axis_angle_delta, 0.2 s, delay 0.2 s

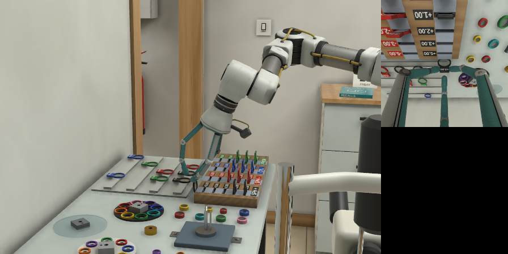R 618 8 67, 41 2 -91, 41 89 21, 22, tips 0 -19 199, 16 10 200, -12 7 198. Base. Camera 244 1353 542, 26 -93 -24, -96 -27 0

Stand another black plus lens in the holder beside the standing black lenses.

position: -4.7 -0.1 1.2; rotation: -0.05 1.00 0.00 13.5; gripper: 0.7; thumb: 0.0 0.3 -0.1; index: -0.4 -0.5 -0.1; middle: 0.0 0.0 0.0
base: 0.0 0.0 0.0
